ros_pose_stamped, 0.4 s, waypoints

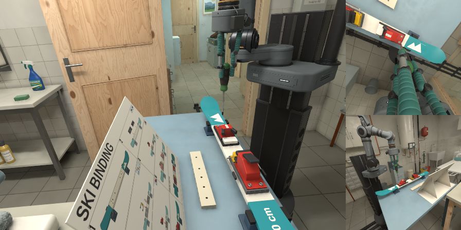R 419 19 287, -1 0 -100, 60 -80 0, 31. Base. Camera 960 476 471, -49 -75 -45, -81 58 -7
pose: {position: {x: 0.4194, y: 0.0190, z: 0.2874}, orientation: {x: -0.949, y: -0.314, z: 0.003, w: 0.001}}
gripper: {position: 0.0309}
base: {forward: 0.0000, left: 0.0000, turn_left: 0.000}

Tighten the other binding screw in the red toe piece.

pose: {position: {x: 0.4150, y: 0.0218, z: 0.2816}, orientation: {x: -0.774, y: -0.633, z: 0.006, w: 0.003}}
gripper: {position: 0.0157}
base: {forward: 0.0000, left: -0.0001, turn_left: 0.000}
